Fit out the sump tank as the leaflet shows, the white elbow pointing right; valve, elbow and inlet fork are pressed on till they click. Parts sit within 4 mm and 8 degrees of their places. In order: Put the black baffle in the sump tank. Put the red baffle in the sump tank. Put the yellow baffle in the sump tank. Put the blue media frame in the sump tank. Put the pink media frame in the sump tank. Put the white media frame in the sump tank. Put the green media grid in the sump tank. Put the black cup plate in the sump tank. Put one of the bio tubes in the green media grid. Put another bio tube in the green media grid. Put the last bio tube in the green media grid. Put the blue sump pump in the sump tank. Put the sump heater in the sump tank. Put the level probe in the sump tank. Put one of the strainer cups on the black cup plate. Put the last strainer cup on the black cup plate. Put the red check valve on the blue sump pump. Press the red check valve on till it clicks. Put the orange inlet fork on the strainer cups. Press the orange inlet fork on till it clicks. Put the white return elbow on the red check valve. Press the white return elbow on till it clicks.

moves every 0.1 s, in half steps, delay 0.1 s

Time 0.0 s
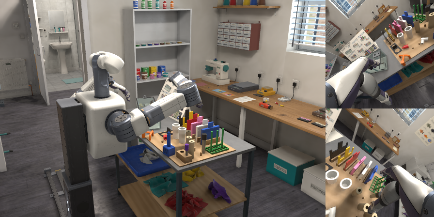C519 R543643677500600500587500549096t515488623i521606624m504606625r487607622l472604602e533595581 L430648725500600500413500451096t515512623i521394624m504394625r487393622l472396602e348651696

hold
R500496500 L500496500
R500484500e500484500 L500484500e500484500
R500468500e500468500 L500468500e499468498
R500456500e500456500 L500456500e500456500
R499448498e498454501 L499448498e504452505
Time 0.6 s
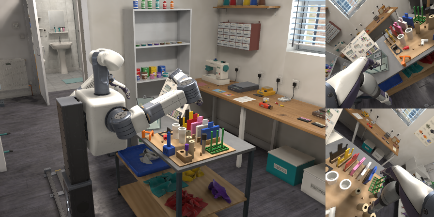C519 R543638677500600500587500549096t515488623i521606624m504606625r487607622l472604602e532591581 L430642725500600500413500451096t515512623i521394624m504394625r487393622l472396602e348648697

R500448500e498454501 L500448500e504454505
R500454500e500456500 L501454502e501456502
R500460500e500458500 L500460500e499458498
R500462500e500458500 L500462500e499460498
R500458500e500458500 L500460500e499458498
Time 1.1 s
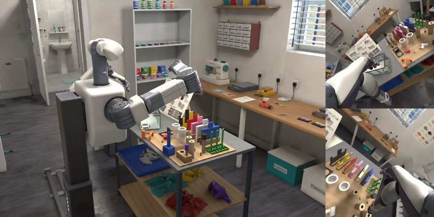C519 R543626677500600500587500549096t515488623i521606624m504606625r487607622l472604602e532579581 L430630725500600500413500451096t515512623i521394624m504394625r487393622l472396602e349635697

R500456500e500458500 L500456500e500456500
R500462500e500460500 L500460500e499460498
R500474500e503466501 L500474500e496468493
L500490500e496484493
hold
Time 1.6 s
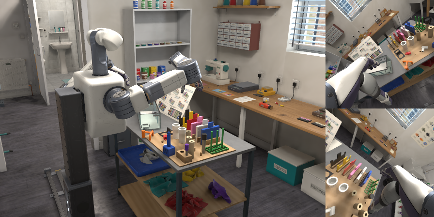C519 R543616677500600500587500549096t515488623i521606624m504606625r487607622l472604602e532568581 L430620725500600500413500451096t515512623i521394624m504394625r487393622l472396602e348625697

hold
R501498502
hold
hold
Li499500500m500507500r500502500
Li497500500m500533494r500520501l501508504
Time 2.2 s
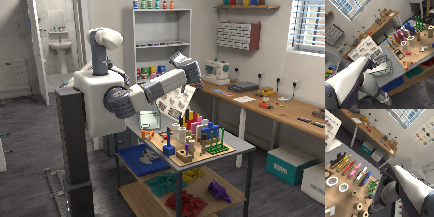C519 R543616677500600500587500549096t515488623i521606624m504606625r487607622l472604602e533568581 L430620725500600500413500451096t515512623i521394624m504394625r487393622l472396602e348624696

Li495500500m501555473r501551487l503537506
Li495500500m502550457r502562457l507561486
Lm502527461r502541448l506553460
Lr502514463l504526456
Lm500503492r501501487l500503474
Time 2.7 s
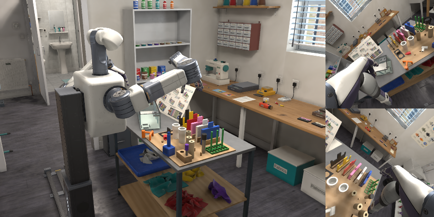C519 R543616677500600500587500549096t515488623i521606624m504606625r487607622l472604602e533568581 L430620725500600500413500451072t515512623i515395624m506455585r489459583l478457589e348624696

Lm500500495l500500492
Lm500500496r500500496l501500495
B500501499
Lr500500498l500500498 B500504493
Lr500500499l500499499 B500511483
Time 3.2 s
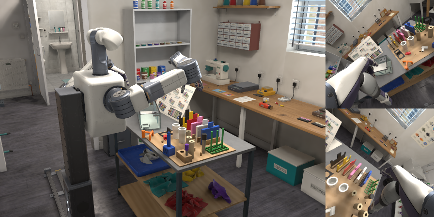C519 R543616677500600500587500549096t515488623i521606624m504606625r487607622l472604602e532568581 L430620725500600500413500451072t515512623i515395624m506456575r490460568l479462561e348624696

B500519471
B500526460
B499532450
B497537442
B495542435
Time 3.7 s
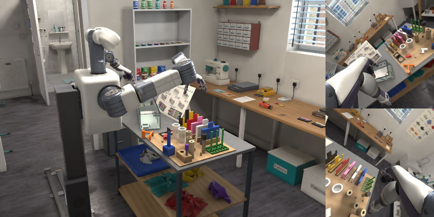C519 R548616670500600500592500538096t515488623i521606624m504606625r487607622l472604602e526568577 L442620732500600500408500462072t515512623i515395624m506457574r490460566l479461560e357624714

B493544430
B491546425
B488545423
B485543424
B484540425
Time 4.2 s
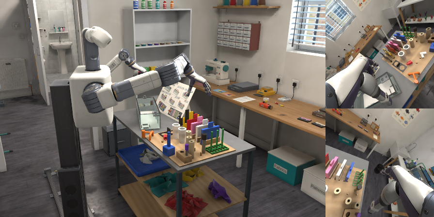C519 R552616653500600500599500512096t515488623i521606624m504606625r487607622l472604602e505568568 L467620741500600500401500488072t515512623i515395624m506457574r490460566l479461560e380624746

B483536428
B483531433
B483527439
B485522448
B487517457
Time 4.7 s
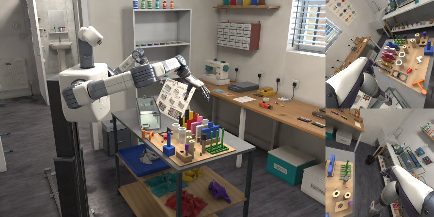C519 R546616630500600500599500485096t515488623i521606624m504606625r487607622l472604602e479568561 L487620737500600500401500515072t515512623i515395624m506457574r490460566l479461560e405624766

B490512467
B494508478
B497503490
hold
hold
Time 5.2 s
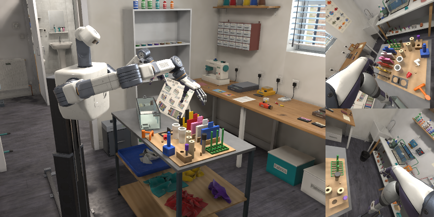C519 R541616619500600500597500474096t515488623i521606624m504606625r487607622l472604602e467568558 L494620733500600500403500526072t515512623i515395624m506457574r490460566l479461560e416624770

hold
hold
hold
hold
hold
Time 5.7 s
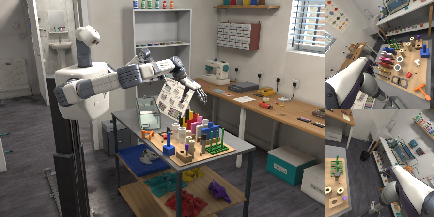C519 R542616619500600500597500474096t515488623i521606624m504606625r487607622l472604602e467568558 L494620733500600500403500526072t515512623i515395624m506457574r490460566l479461560e416624770

hold
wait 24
R482496485 L500522500t500492502i500514502
R464490465 L500548500t500488502i500517502
R448482447 L497572499t500488501i500515501
R433478435 L497590497t500489500i500511500
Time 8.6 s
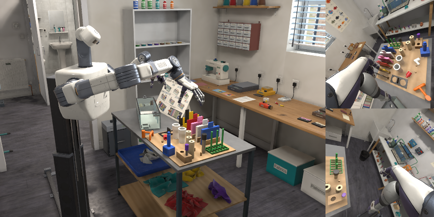C519 R538615616500600500597500474096t515488623i521606624m504606625r487607622l472604602e465566554 L495625733500600500403500526059t515505625i515407626m506457574r490460566l479461560e413627769

R427476429 L497600499t500491500i500504500
R424476428 L500602500t500490500i500504500e446530475
R425478429 L500602500t500496500i500505500
R427476429 L501602502t501480498i502524496m500500497r500499498l500500498
R426476427 L503602503t500498500i500501500m500499500r500499500l500501500
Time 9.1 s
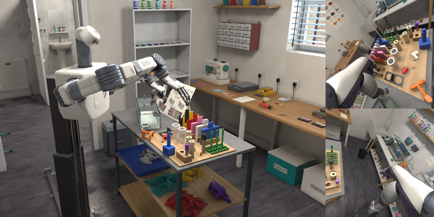C519 R517608595501600500597499474096t515488623i521606624m504606625r487607622l472604602e451563532 L494655733500600500403500526037t515490625i515420626m506457574r490460566l479461560e400636762

R426476427 L507600508500496500500t500496499i500501500m500500501
R427478429 L525580526500486500500t499507500i499488501r500500501l500500501
R426476427 L546556546502476499500
R427478429 L561522560502470499500
R427478429e406512450 L567494567499466498500
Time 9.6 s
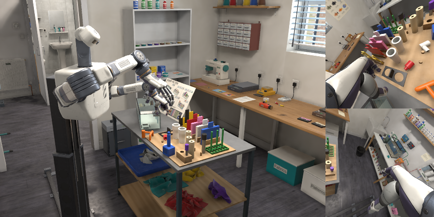C519 R498602577501600500597499474096t515488623i521606624m504606625r487607622l472604602e430564513 L500675738499600500401499516033t515487624i515420625m506457575r490459566l479461560e397642757

R425476429 L568478569499464498500
R424476428 L567474567502464499500
R424476428 L571472559502464499500
R427478429 L576474547500466500500
R428478426 L586476527500466500500e588466518
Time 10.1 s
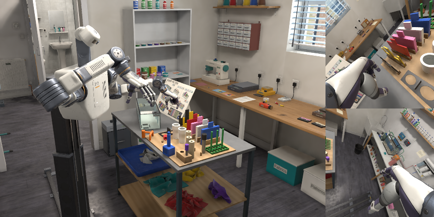C519 R475595555501600500597499474096t515488623i521606624m504606625r487607622l472604602e403571501 L521670757500600499402500480035t515488624i515419625m506457575r490459566l479461560e415641761

R429478428 L592478504502468499500
R426476427 L591480488502470499500
R424476428 L581486478500472500500
R426476427 L555502482500482500500
R427478429 L529520491502492499500
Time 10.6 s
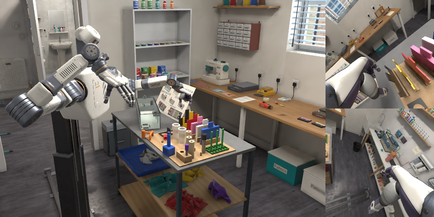C519 R455589536500600500597500474096t515488623i521606624m504606625r487607622l472604602e379584497 L544666757499600499411499454035t515488624i515419625m506457575r490459566l479461560e440632763

R429478435 L510520497
R438480442 L500506500
R451484453
R466490465
R484494482 L502502499
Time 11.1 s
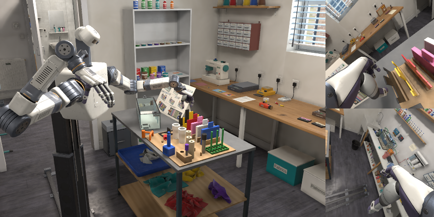C519 R439584521500600500597500474096t515488623i521606624m504606625r487607622l472604602e365595500 L546668756500600500412500452035t515488624i515419625m506457575r490459566l479461560e444633761

R496498495
hold
hold
L500518500t500494500i500505500
L500536500499500498500
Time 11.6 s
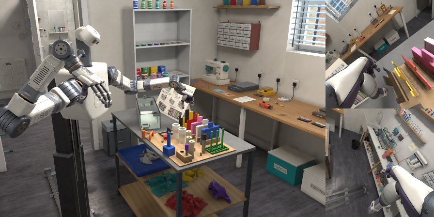C519 R437583518500600500597500474096t515488623i521606624m504606625r487607622l472604602e363596500 L546669756500600500412500452035t515488624i515419625m506457575r490459566l479461560e444633761

L499538498t500494500i500505500
L500528500t500496500i500505500
L500516500t500496500i500505500
Li500505500
Lt500496500i500504500
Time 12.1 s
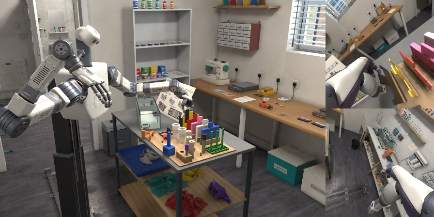C519 R437583518500600500597500474096t515488623i521606624m504606625r487607622l472604602e363596500 L546677756500600500412500452023t515480624i515427625m506457575r490459566l479461560e442637760

L500500500498498501500t500496500i500504500
Lt500496500i500504500
L500500500500500500500t500496500i500505500
Lt500501500i500502500
L500498500t500496499i500504499m500500499
L500494500t501491498i501508498m500500497r500500498l500500498
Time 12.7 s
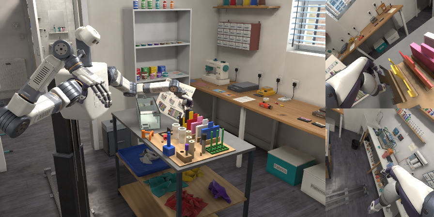C519 R437583518500600500597500474096t515488623i521606624m504606625r487607622l472604602e363596500 L546676756500600499413500451018t515477625i515431626m506457574r490459566l479461560e442637759

L502486499t501487497i501510497r500500497l501500497
L502470499m500500497
L500454500i501511497m500500497r500500497l501499497
L498434501m500500497r500500497
L497420503m500500497l500500498
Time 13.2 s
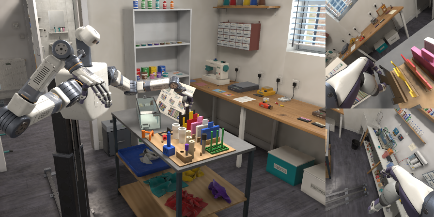C519 R437583518500600500597500474096t515488623i521606624m504606625r487607622l472604602e363596500 L546671756500600499413500451015t515475624i515432625m506456570r490459563l479461556e443635761

L494412506m500500497r500500497l500500498
L487408512500502500500
L473416527500504500500m500500497r500499497l500499498
L460430540500506500500
L446450553500508500500
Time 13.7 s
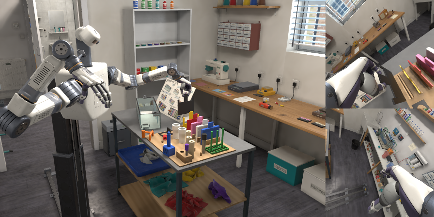C519 R437583518500600500597500474096t515488623i521606624m504606625r487607622l472604602e363596500 L543648759501600500412500453015t515475624i515432625m506456566r491459558l479460553e443626765

L434468563500508500500m500499498r499499498l500499499
L428486571500508500500
L426492576500508500500
L425498574500508500500
L425498574502510499500
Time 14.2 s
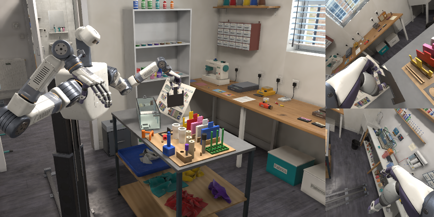C519 R437583518500600500597500474096t515488623i521606624m504606625r487607622l472604602e363596500 L523639779501600499408501460016t515475624i515432625m506455563r490458556l478458551e431634764

L425498574502510499500
L425498574500510500500
L425500574501510502500
L426500576503508501500
L425498574502508499500e472494505
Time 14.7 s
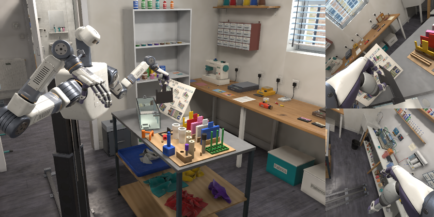C519 R437583518500600500597500474096t515488623i521606624m504606625r487607622l472604602e363596500 L504639797502600499405502469016t515475624i515432625m506455563r490458556l478458551e422640762

L425498574500510500500
L423498575500510500500
L425498574502510499500
L427500574503510501500
L430502571503508501500
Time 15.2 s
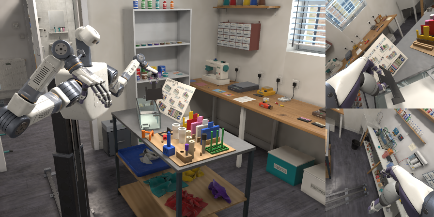C519 R437583518500600500597500474096t515488623i521606624m504606625r487607622l472604602e363596500 L481639820503600500402503478016t515475624i515432625m506455563r490458556l478458551e416637764

L437506564502508499500
L444512554500506500500
L460516538501504502500
L474518525503504501500
L487516512
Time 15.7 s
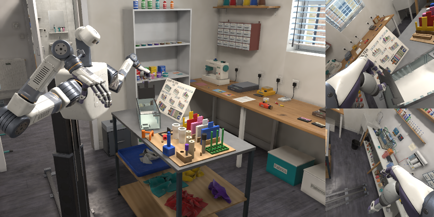C519 R437583518500600500597500474096t515488623i521606624m504606625r487607622l472604602e363596500 L466642835503600500401503484016t515475624i515432625m506455563r490458556l478458551e414630767

L495510506t500489498r500499500l500500499
hold
L500502500
hold
hold
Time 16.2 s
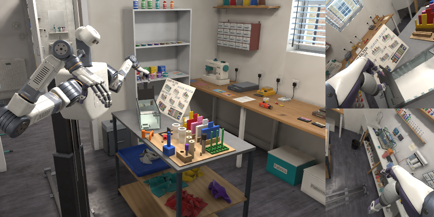C519 R437583518500600500597500474096t515488623i521606624m504606625r487607622l472604602e363596500 L465644836503600500401503485016t514475624i515433625m506455563r490457556l478458551e414630767

hold
hold
L499502498
L497506499
L497508499
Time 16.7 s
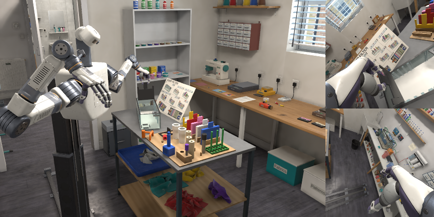C519 R437583518500600500597500474096t515488623i521606624m504606625r487607622l472604602e363596500 L465645836503600501401503485016t514475624i515433625m506455563r490457556l478458551e413631767

L496508499
L494506500
L496506499
L500506500501500502500
L502506499499500503500
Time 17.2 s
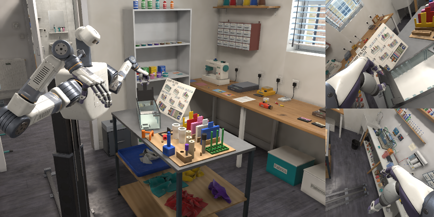C519 R437583518500600500597500474096t515488623i521606624m504606625r487607622l472604602e363596500 L464647836503600501401503485016t514474624i515432625m506455563r490457556l478458551e413632766

L504506501499500503500
L504508501
L503510501501500502500
L500512500
L498500501
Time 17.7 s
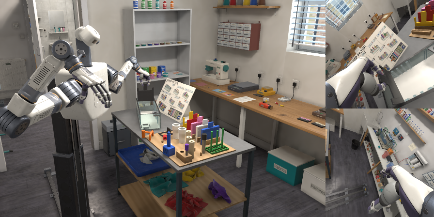C519 R437584518500600500597500474096t515488623i521606624m504606625r487607622l472604602e363596500 L465648836501600501401501485015t514474624i515432625m506455563r490457556l478458551e413632766

hold
L499502503
hold
hold
hold
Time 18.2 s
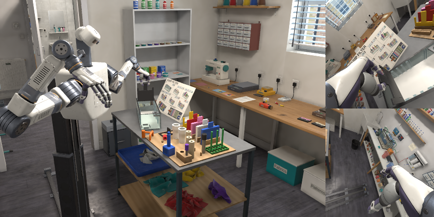C519 R437583518500600500597500474096t515488623i521606624m504606625r487607622l472604602e363596500 L465647836501600501401501485015t514474624i515432625m506455563r490457556l478458551e413631766

L496496501
L498490501
L500486500
L500486500
L500490500
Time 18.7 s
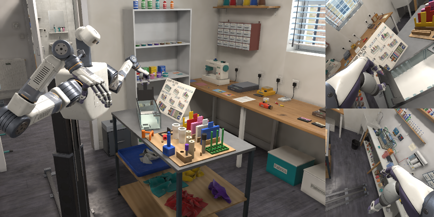C519 R437583518500600500597500474096t515488623i521606624m504606625r487607622l472604602e363596500 L465646836501600500401501485016t514474624i515432625m506455563r490457556l478458551e413631767

hold
hold
hold
hold
hold
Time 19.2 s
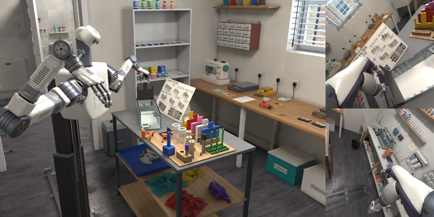C519 R437583518500600500597500474096t515488623i521606624m504606625r487607622l472604602e363596500 L465645836501600501401501485016t514474624i515432625m506455563r490457556l478458551e413630767

hold
L499500498
L499502498499498498500
L501504497501498496500
L501506497501498496500
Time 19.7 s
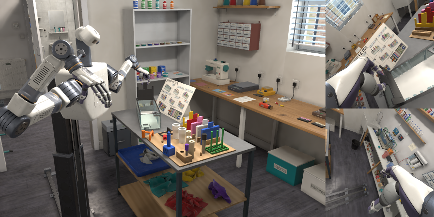C519 R437583518500600500597500474096t515488623i521606624m504606625r487607622l472604602e363596500 L465645836502600500401502484016t514474624i515432625m506455563r490457556l478458551e413631767

L497504499
L496504499
L496506499
L500506500
L503506501501500502500
